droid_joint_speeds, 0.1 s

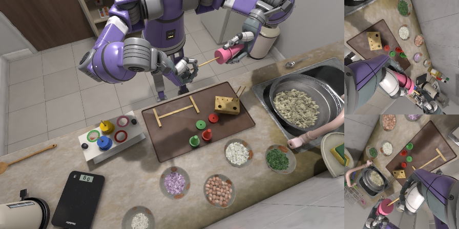R joints 99 41 -47 92 115 -91 131, 468 -49 398, -19 97 -11, 19 -8 -98, 0, tips 17 37 106, 19 53 109, 6 45 63, -10 43 55. L joints 89 50 -36 116 -81 81 -28, 450 67 400, 16 -98 -10, -32 -14 94, 32, tips 14 -22 124, 24 -68 125, 5 -70 125, -10 -43 56. Torso joints 494. Base. Camera 814 -256 855, -42 13 -90, 34 94 -2

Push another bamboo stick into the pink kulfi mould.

[0.00, 0.00, 0.00, 0.01, 0.00, 0.00, 0.01, 1.00, 0.000, 0.000, 0.000, 0.000, 0.000, 0.000, 0.000, 0.000, 0.000, 0.000, 0.000, 0.000, 0.08, -0.19, -0.12, -0.02, -0.16, -0.02, 0.14, 0.83, 0.000, 0.000, 0.000, 0.000, 0.000, 0.000, 0.000, 0.000, 0.000, 0.000, 0.000, 0.000, 0.000, 0.000, 0.000, 0.00]
